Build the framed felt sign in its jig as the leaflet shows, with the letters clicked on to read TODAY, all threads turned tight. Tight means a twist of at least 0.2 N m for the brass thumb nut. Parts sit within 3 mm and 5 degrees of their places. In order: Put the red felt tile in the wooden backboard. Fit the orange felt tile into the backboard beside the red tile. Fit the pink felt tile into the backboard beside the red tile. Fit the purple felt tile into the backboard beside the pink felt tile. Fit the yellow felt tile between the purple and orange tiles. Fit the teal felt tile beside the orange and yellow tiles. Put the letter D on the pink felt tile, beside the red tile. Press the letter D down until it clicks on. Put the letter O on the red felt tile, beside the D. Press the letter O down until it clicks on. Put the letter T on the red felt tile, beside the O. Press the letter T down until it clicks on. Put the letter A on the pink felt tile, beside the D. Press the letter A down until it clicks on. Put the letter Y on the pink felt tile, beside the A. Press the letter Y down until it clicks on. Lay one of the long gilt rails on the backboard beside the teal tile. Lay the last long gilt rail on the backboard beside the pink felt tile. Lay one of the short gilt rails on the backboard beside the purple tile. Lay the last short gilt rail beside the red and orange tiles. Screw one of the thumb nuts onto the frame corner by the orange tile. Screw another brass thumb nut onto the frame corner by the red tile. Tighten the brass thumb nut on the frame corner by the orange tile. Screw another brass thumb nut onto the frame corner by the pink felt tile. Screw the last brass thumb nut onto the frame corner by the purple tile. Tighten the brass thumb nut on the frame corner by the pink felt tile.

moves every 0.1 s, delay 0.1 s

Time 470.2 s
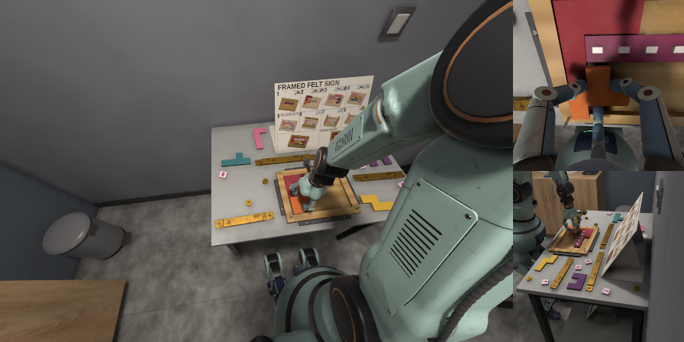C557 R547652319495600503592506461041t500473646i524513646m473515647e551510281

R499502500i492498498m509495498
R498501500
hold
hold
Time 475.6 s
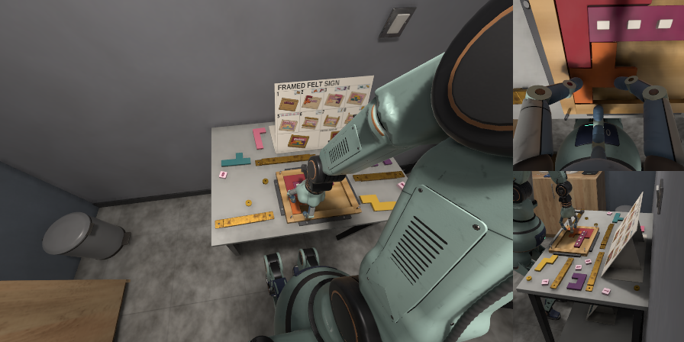C557 R546653312500600500592500461055t500465646i531517647m469517647e550509278

R500495500
R500488500500500500500
R500489500
hold
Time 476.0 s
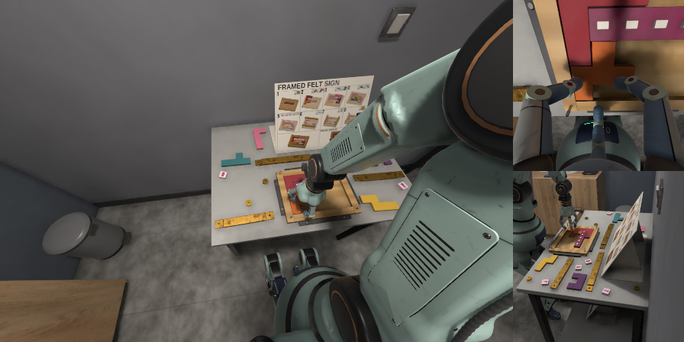C557 R546650312500600500592500461054t500465646i531517647m470517647e550508276

hold
hold
R495492501500498500500t500502500i496498499m503498499
R486485504500495500500t500505499i492496498m507496498
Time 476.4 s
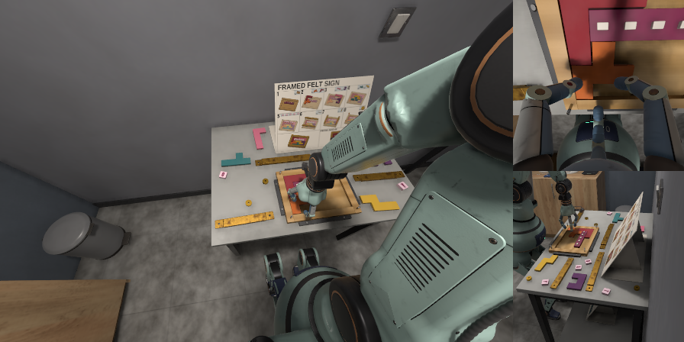C557 R546649312500600500592500461054t500465646i531517647m470517647e550508275

R470485508500487500500t500502500i497499500m502499500
R455490513500478500500t500499501i502501501m498501501
R446494518499470500500t500498501
R444497521499466501500
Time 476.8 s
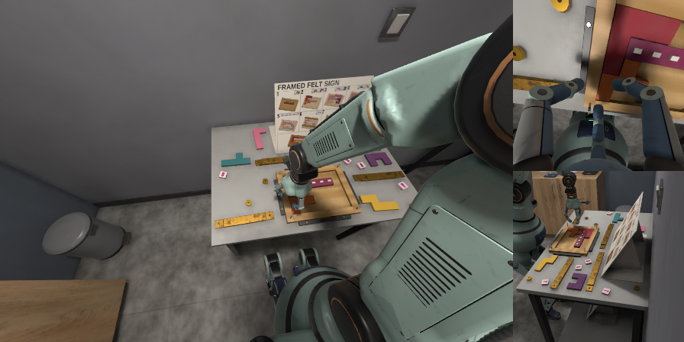C557 R531643317501600500599499485049t500467647i528516647m472516646e547507272

R444499525500464501500i501501500
R446500530500463501500
R452500537500463501500
R460501544500464501500
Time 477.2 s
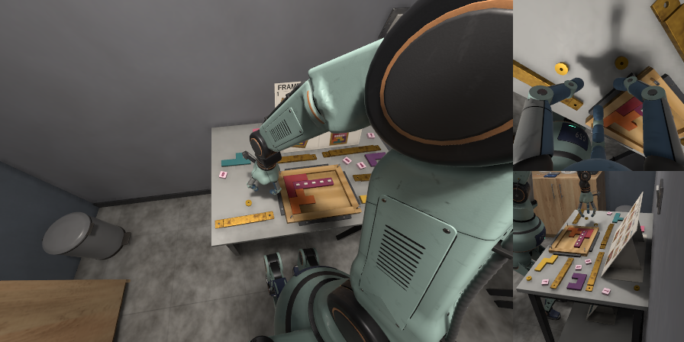C557 R508643329501600500592499539051t500466647i529517647m471517647e538512281

R471501552500464501500
R483500558500464501500
R495500561501463501500
R504501561501463501500
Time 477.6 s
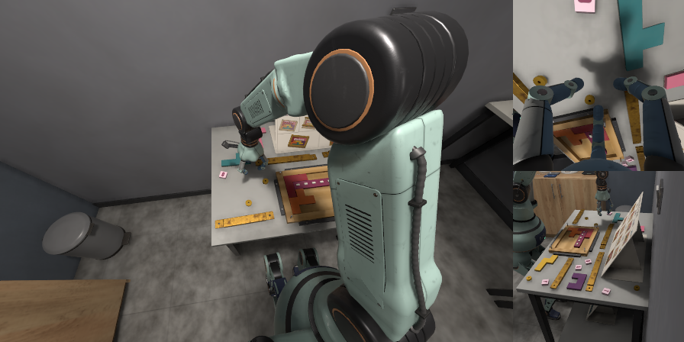C557 R497643352501600499558500582051t500466647i529517647m471517647e531522294

R511502560501464500500
R515504558501465500500
R517507555501467500500
R516510548501472500500
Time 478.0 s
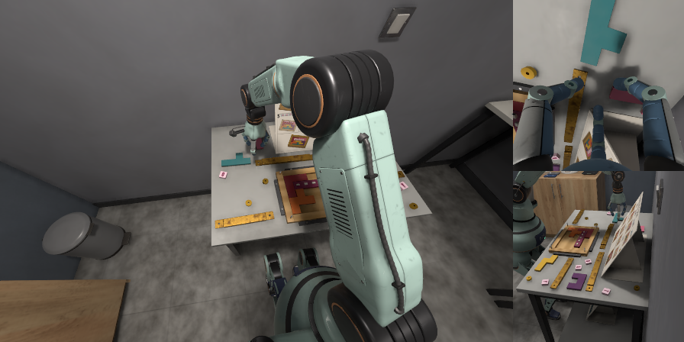C557 R503645381500600499501501600052t500466647i529517647m471517647e530539311

R511514533501482500500
R507516518501491500500
R503510507501496500500
hold
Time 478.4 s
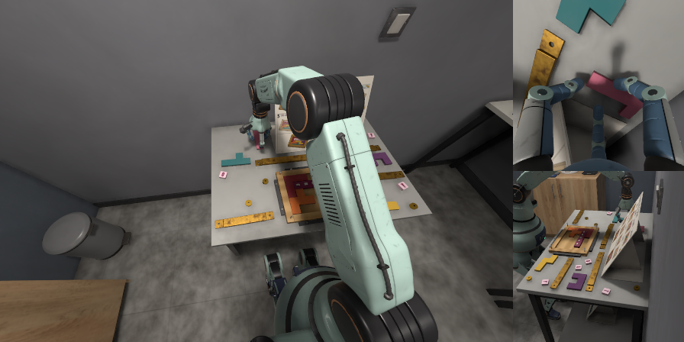C557 R506650391500600499483501599052t500466647i529517647m471517647e531547317

R500501499
hold
hold
hold
R500504500
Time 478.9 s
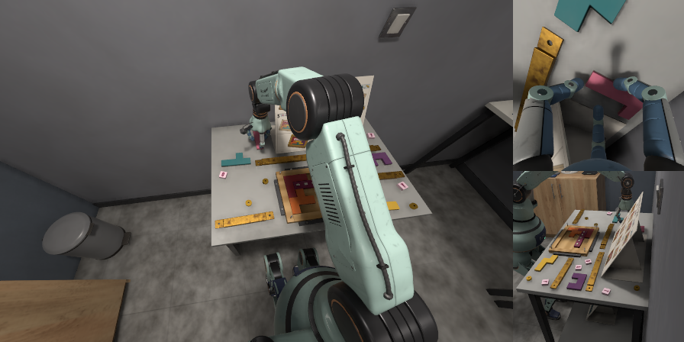C557 R506650391500600500483500599052t500466647i529517647m471517647e531548318

R499509500500499500500
R499513500
R500514500
R500512500
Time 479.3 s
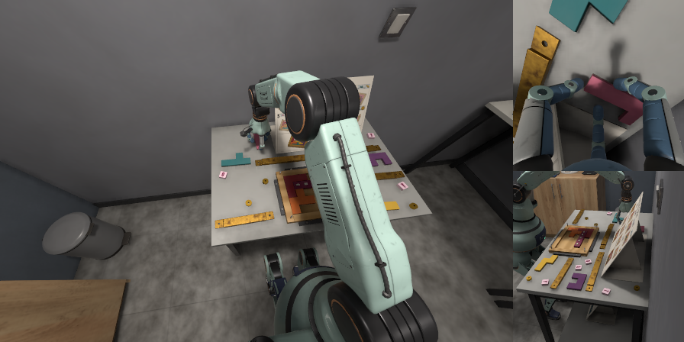C557 R506654391500600500482500598052t500466647i529517647m471517647e531549318

R500510500
R500506500
hold
hold
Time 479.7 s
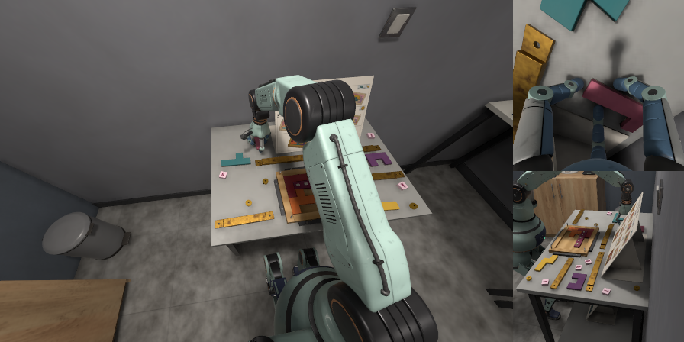C557 R506658391500600500482500598052t500466647i529517647m471517647e530552320

Rt500507500i495497500m505497500
Rt500513500i489494500m511494500
Rt500513500i489494500m511494500
Rt500502499i497498499m502499499
Rt500504497i495497497m505497497
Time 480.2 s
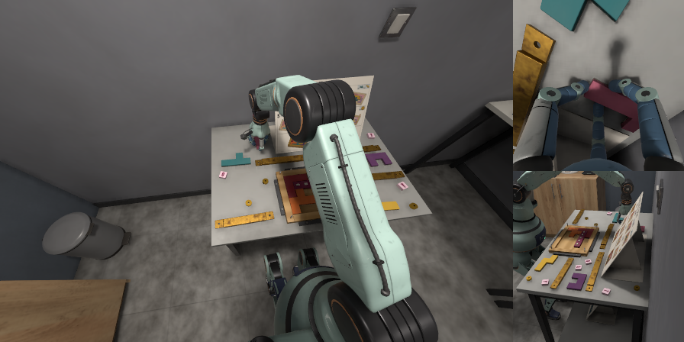C557 R506658391500600500482500598036t500476648i523513648m477513648e530551320

Ri494497496m506497496
R500498500t500506498i493496497m508496497
R500490500
R500479500i493496498
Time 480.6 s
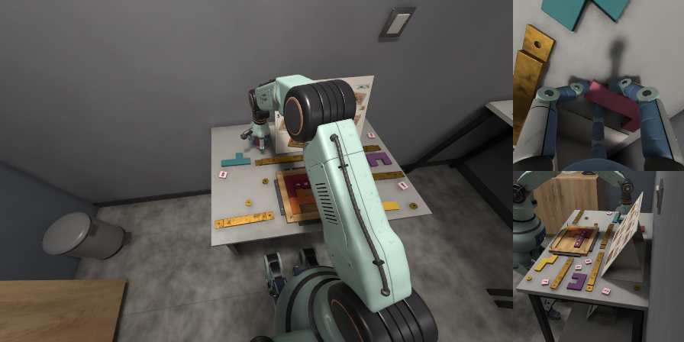C557 R506657391500600500482500598035t500476646i522513646m477513646e530551319

R500464500
R500452499i492496498m508495498
R500444497500501500500t500506498i492496497
R500443491500503500500
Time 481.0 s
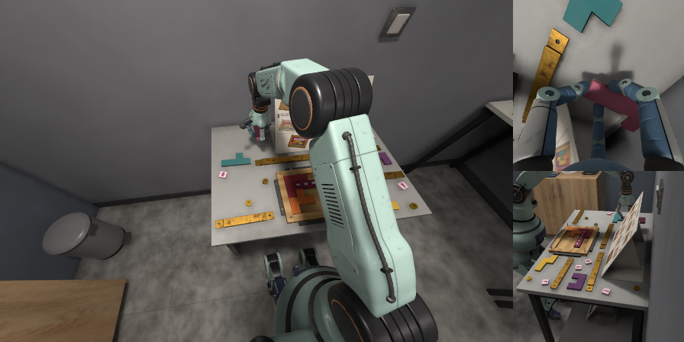C557 R506640390500600500482500598035t500476646i522513647m477513647e532544315

R499455474500508500500
R499470457499515500500
R501484445499521500500
R504495439499525500500
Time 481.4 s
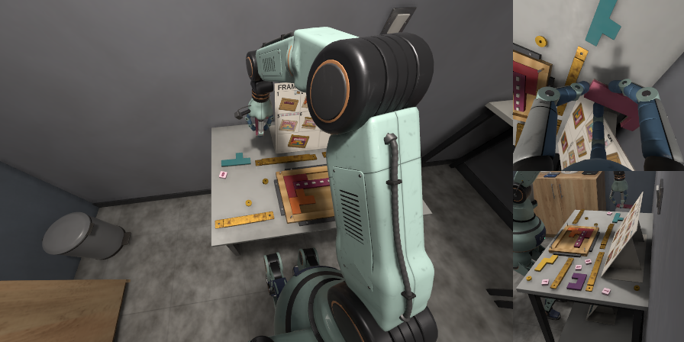C557 R506622377500600500499500600034t500477646i522513647m477513647e534529304

R509500439499527500500
R516501441499527500500
R528500447499527500500
R541500456499527500500
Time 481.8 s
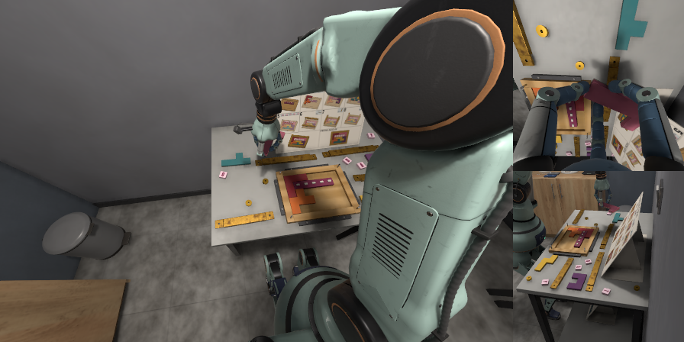C557 R511622351500600501538499593034t500477646i522513647m477513647e540514285

R552501472499527500500
R558502487499527500500
R561507499499528500500
R559513506499527499500
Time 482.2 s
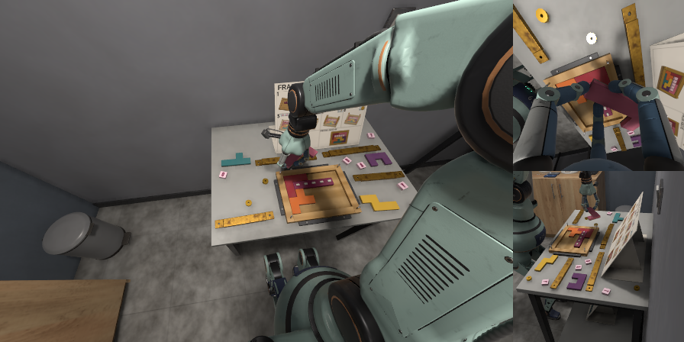C557 R537623341499600501576500565034t500477646i522513647m477513647e549507272

R555523510499527499500
R550533511500526499500m509496496
R539542509500525499500
R526546507500523499500
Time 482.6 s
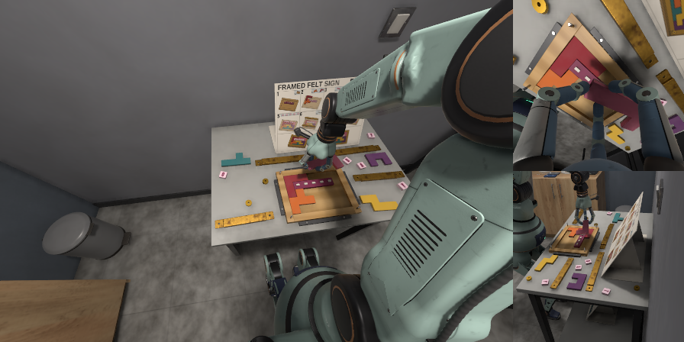C557 R557634344499600500594501535034t500477646i522513647m477513647e552510279

R514540504500516499500
R506531502501510499500
R502518501
R500508500
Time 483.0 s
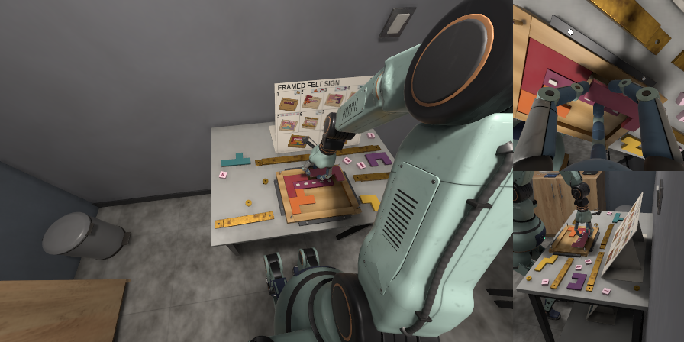C557 R562649345500600500599501514034t500477646i522513647m478513646e555517292

R500502500500500500500
R500501500
hold
hold
R498502500500501499500
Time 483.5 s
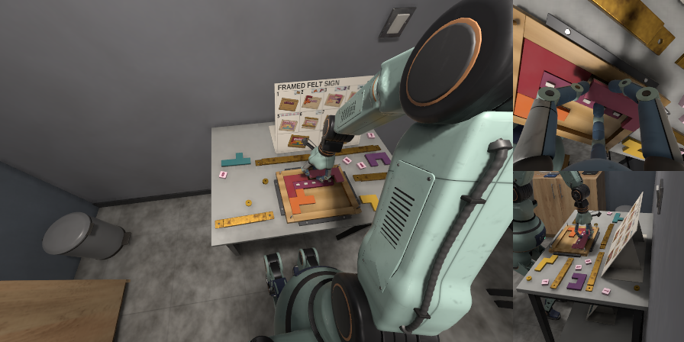C557 R562650345500600500599500514034t500477646i522513647m478513646e555518293

R496504500499501498500
R497505500
R499505500500501499500t500505499
R500504500
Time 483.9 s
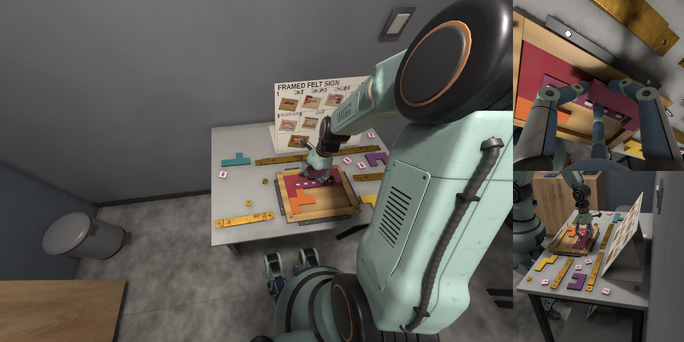C557 R561652345501600499599499513034t500477646i522513647m478513646e555519295

R500503500
hold
hold
Rt500504499i493498498m506496498
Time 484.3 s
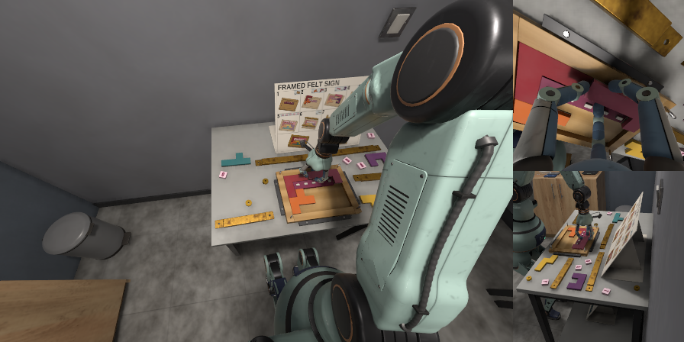C557 R561653345502600499599498512034t500476647i522513647m478513646e555519295

Rt500501499i498499499m502499499
R500500500t500499500i501500500m499501500
Rt500497500i503501500m498502500
Rt500495500i504502500m496503500
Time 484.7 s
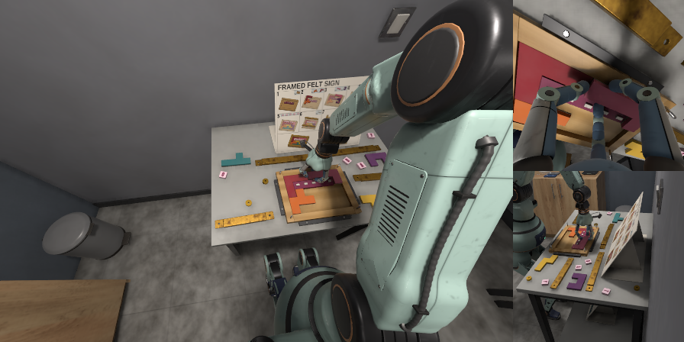C557 R561653345502600499599498512037t500475647i523513647m476514647e555519295

Rt500492500i505503500m495503500
Rt500495500i503502500m497501500
Ri501501500m499500500
hold
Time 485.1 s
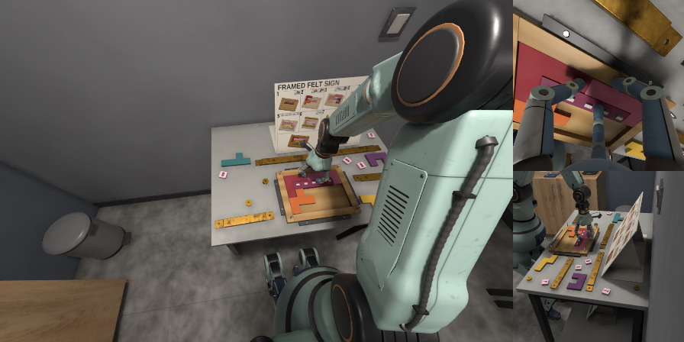C557 R561653345502600499599498512048t500469647i528516647m472516647e555519295

Rm501500500
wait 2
R502489500t500502499i497499499m502499499
R507479502t500505499i493496498m506496498
R521474507500499498500t500506499i493496498m507496498
R537476512500499497500t500502501i498499501m502499501
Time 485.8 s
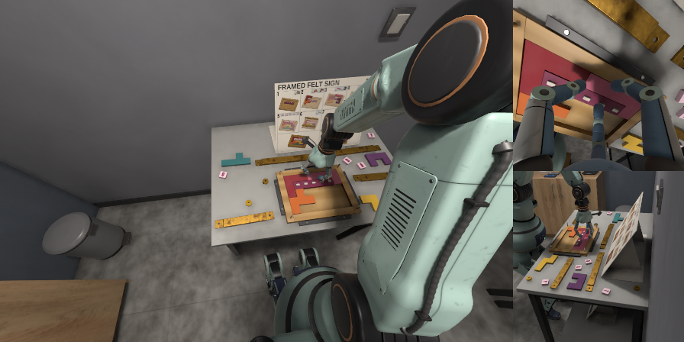C557 R563647346502600500599498513040t500472646i524514646m476514645e555517293

R550484516501500496500t500501500i499499500m501499500
R556492518501500495500t500499500i502501501m498501501
R558498519500500495500
R558500519501500495500t500500501
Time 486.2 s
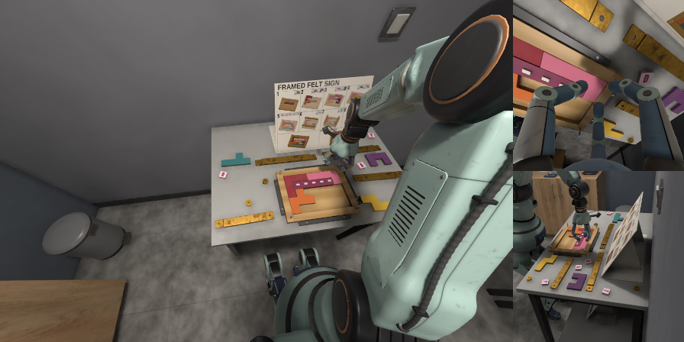C557 R585641353508600501599492513037t500473646i522513646m477513646e561517292

R558500519501500495500
R557500519501500494500
R558501519501500494500
R558501519501499495500
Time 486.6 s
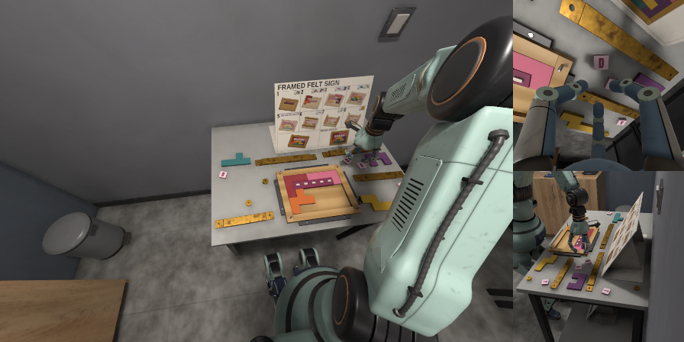C557 R614641362515599501598485513038t500473647i523514646m477514646e573526300

R559501519501499495500
R557502519502500494500
R553505518502500495500
R547508516501500496500
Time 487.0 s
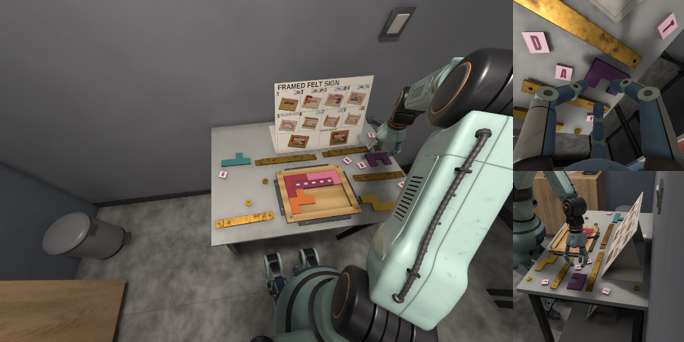C557 R636641369521598503597479513038t500473647i523514646m476514646e582533305

R534513511501500497500
R519515507501500497500
R506510503
R501504501
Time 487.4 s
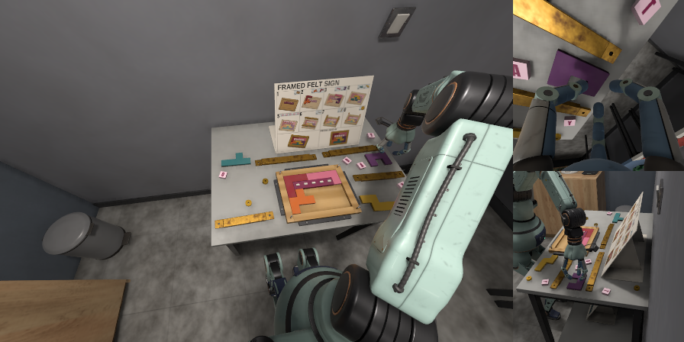C557 R649647373524597503596475513038t500473647i523514646m476514646e590543309

hold
hold
R499506500
R498512499
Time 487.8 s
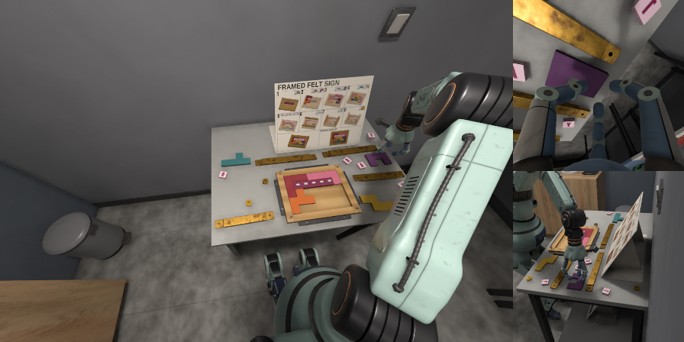C557 R649647373525597504596475513038t500473647i523514646m476514646e590543309

R500514499
R502512500
R502510500
R501507500
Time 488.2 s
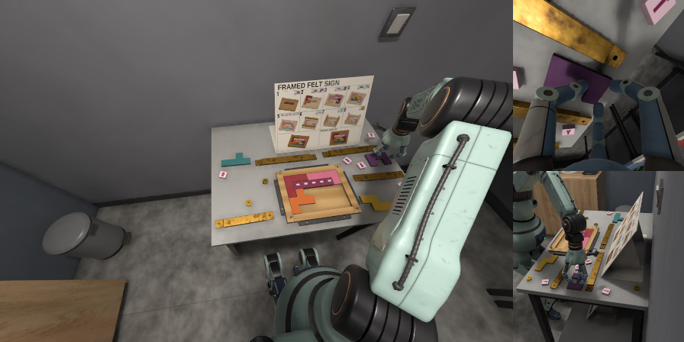C557 R650653373525597503596475513038t500473647i523514646m476514646e591546311

hold
Rt500499500
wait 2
R500501500t500498500
hold
R501501498
R501501494
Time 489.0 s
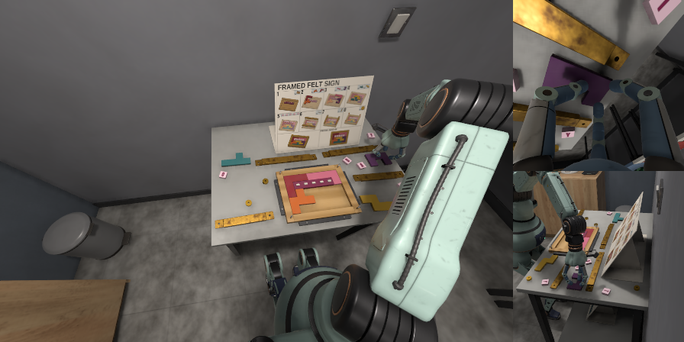C557 R650654373525597504596475513038t500474646i523514646m476514646e592546311

R500501492
R500501493t500498501
R501501495
hold
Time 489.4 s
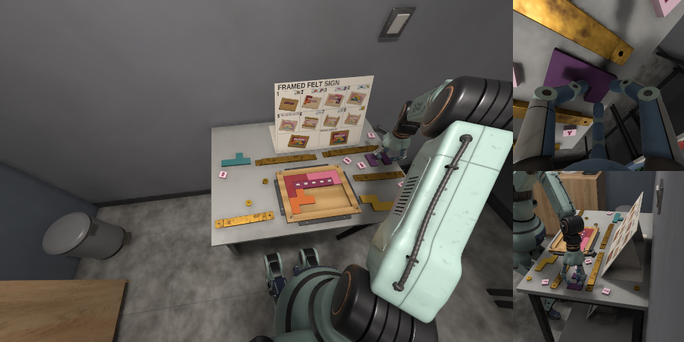C557 R650654371525597504596475513038t500474646i523514646m476514646e591545310

hold
R500501500t500497501
hold
R500500500t500483501i511506500m489506500
R500498500t500467499i521512500m479512500
R500496500t500454497i530517500m471517500
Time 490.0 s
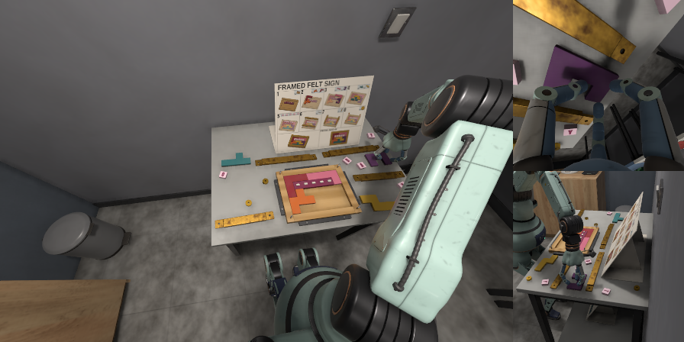C557 R650654370525597504596475513050t500467646i529517647m471516646e591544309

R500496500t500448493i530517500m470517500
R500496500500501501500t500460492
R500494501500503502500t500472491
R499492501501506502500t500505503
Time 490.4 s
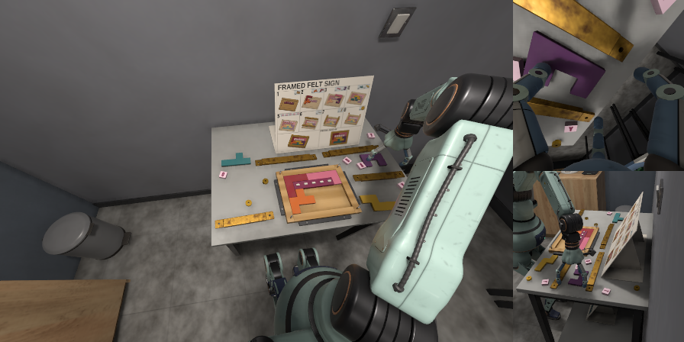C557 R650652370524597503596476512132t500414641i559534647m441534647e591543309

R498493501501508503500t500518508
R497492501501509504500t500521508
R495493501501509504500
R493494501501509504500
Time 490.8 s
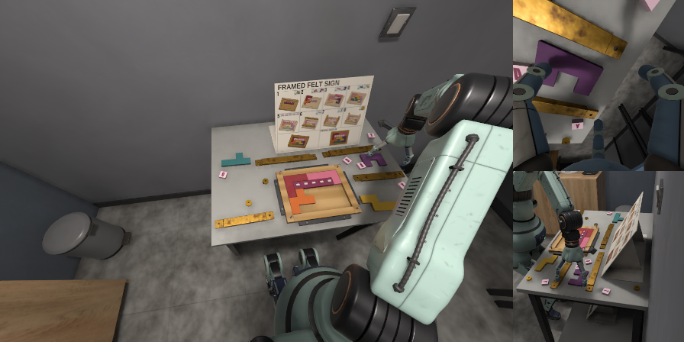C557 R649648370520598502598480501131t500423646i562536647m438536647e592543308

R491495502500509504500
R490495502500509504500
R490497503501509504500
R489498502501509505500
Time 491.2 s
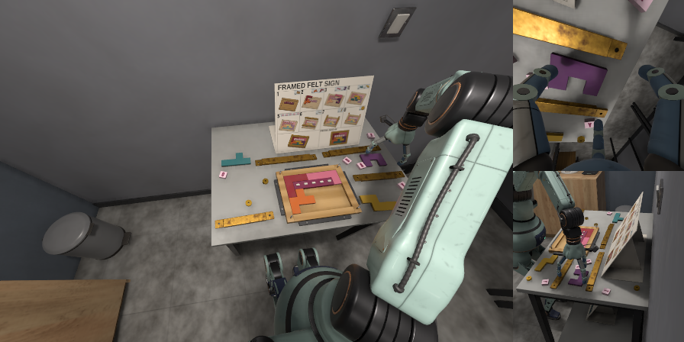C557 R645646371514599501598486487128t500428647i562536647m438536647e591542308

R488499502500509505500
R488500503500509504500
R488500503500509504500
R488500502499510504500
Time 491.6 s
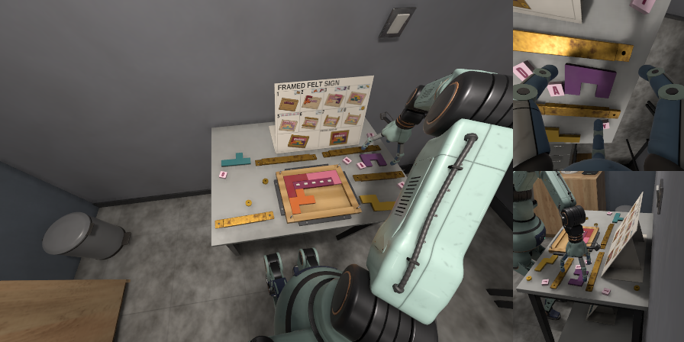C557 R640645372508600500596492474128t500428647i562536647m438536647e590543309

R490501502499510504500
R491502502500509504500
R491502502500509504500
R492502501499509504500
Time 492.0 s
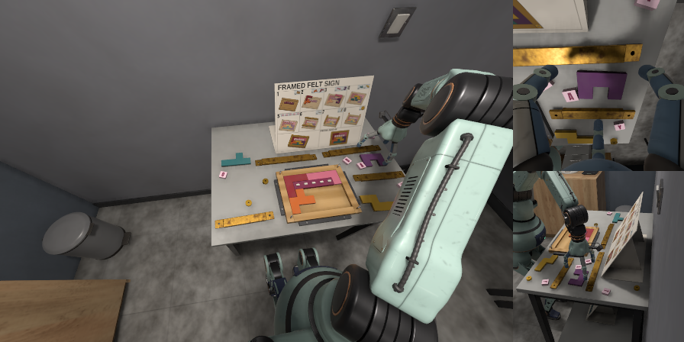C557 R635646373502600499591498460128t500428647i562536647m438536647e590543310

R493502501499509504500
R495503502499509504500
R496504501499508504500
R497505501499507503500
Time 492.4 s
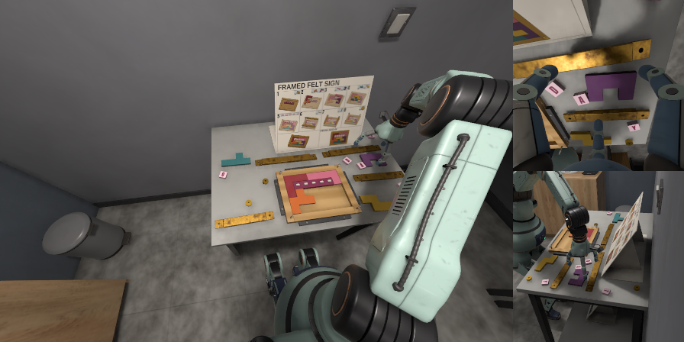C557 R631647374496600497585502447128t500428647i562536647m438536647e590545311

R498505500499505502500
R499504500
R500504500
R500503500
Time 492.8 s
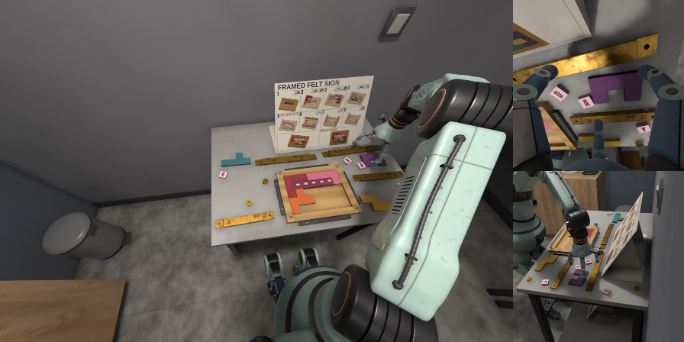C557 R630649374492600496581504441128t500428647i562536647m438536647e591547311

hold
hold
R500499500t500505500i495497500m505497500
R500498500t500511500i490494500m510494500
R500497500t500510500i490494500m510494500
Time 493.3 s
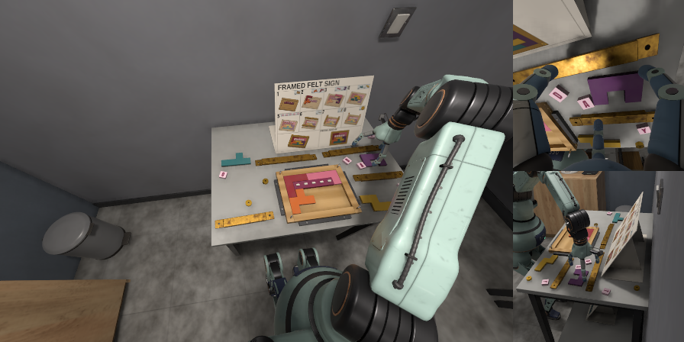C557 R630649374492600496581504441122t500431647i559534647m440534647e591547312

R500497500t500508500i490494500m510494500
R500496500501500500500t500505500i490494500m510494500
R500496500502500499500t500505500i490494500m510494500
R499495499503499499500t500506500i490494500m510494500
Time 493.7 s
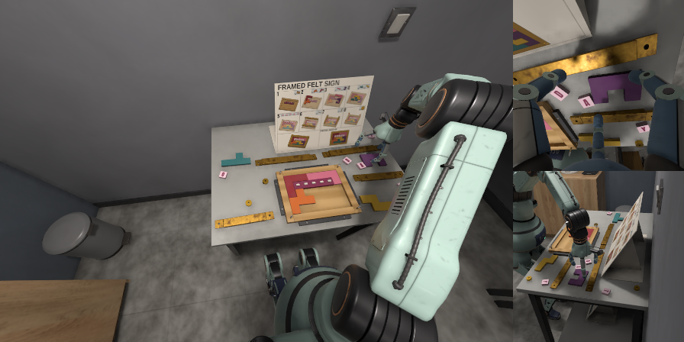C557 R630648374492600497581504441098t500441647i548528647m452527647e591547311

R498495498503498499500t500508500i490494500m511494500
R498495498504499499500t500509500i489494500m511494500
R498495498504499499500t500509500i489494500m511494500
R496495497504498499500t500511500i489494500m511494500
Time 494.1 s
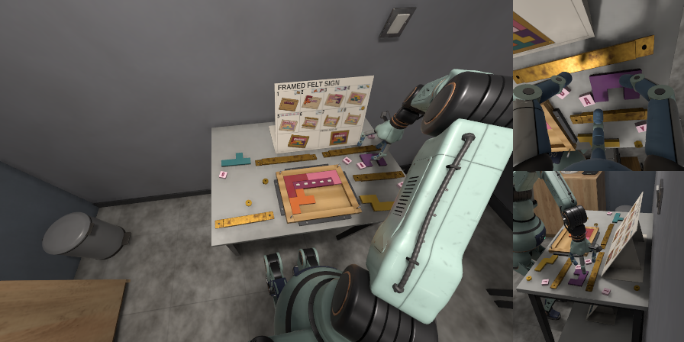C557 R630646373494600502582506443073t500450647i536520647m464520647e590542309

R495496496504499499500t500512500i491495500m509495500
R495497495503499499500t500512500i495497500m505497500
R494497495503499499500t500512500i497498500m503498500
R493498495504498499500t500502499i496498499m504498499
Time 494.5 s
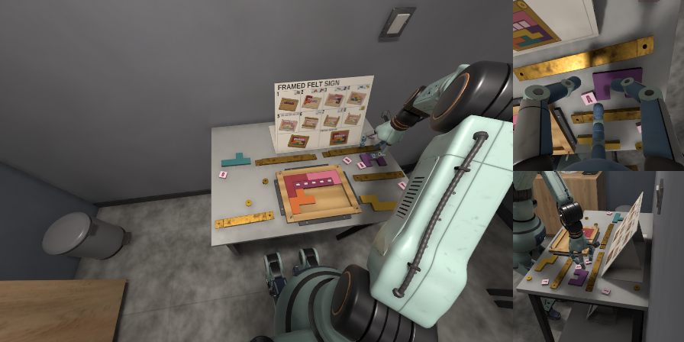C557 R628644372496600507583508445047t500464647i525514647m475514647e587537306

R493499495504498499500t500504498i492495497m508496497
R494500495504499499500t500502499i498499499m502499499
R494500495503499499500t500506500i496498499m504498499
R494500495503498499500t500505499i497498499m503498499
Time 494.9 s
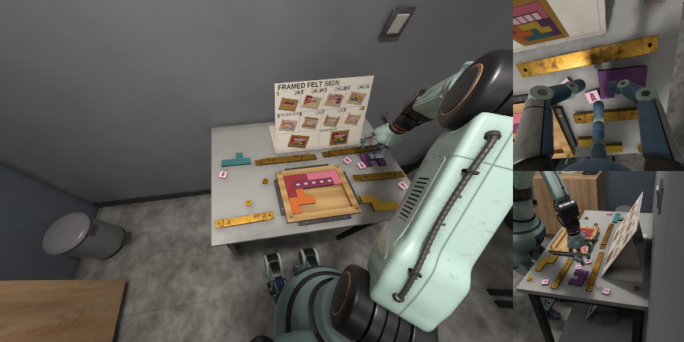C557 R625644370497599514584510447034t500470645i519511645m481511645e585532303

R494501496504499499500t500501501i504502501m496502501
R495502496504499499500i505503502m495503502
R496502496504498499500
R497503496503499499500
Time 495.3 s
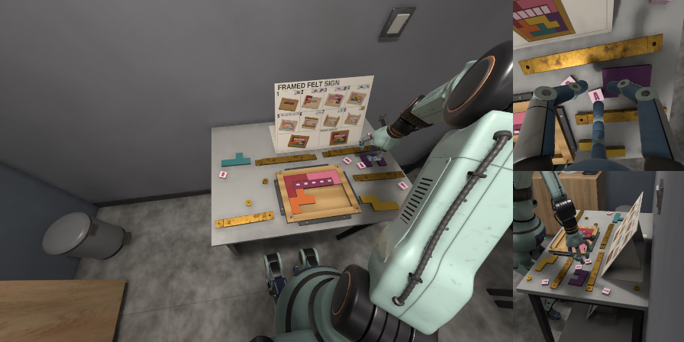C557 R623644368498598519586511450035t500473646i521512646m479512646e583529300

R497503497503499499500
R498503499503499499500
R499504499
R500503499
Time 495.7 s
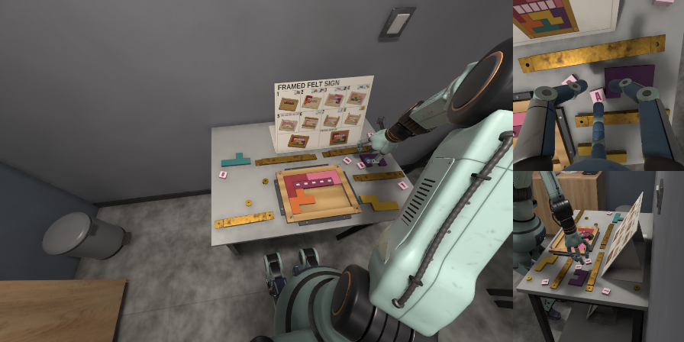C557 R621645367500597524587512452038t500473647i523513647m477513647e582528299

R500503500
R500503500
hold
R500501500
